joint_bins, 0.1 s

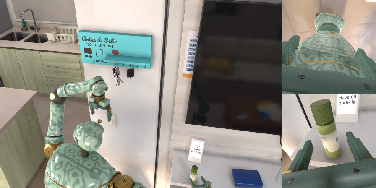R joints 87 81 -121 73 12 64 -149, 504 -495 82, 75 63 -20, 64 -76 1, 66. L joints 159 17 -89 83 -89 145 -160, 281 55 522, 0 0 -100, 0 -100 0, 110. Torso joints 324. Camera -525 -694 1404, 71 43 -56, 52 -85 1

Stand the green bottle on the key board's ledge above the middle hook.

126 123 129 126 133 125 127 153 128 128 128 128 128 128 128 255 128
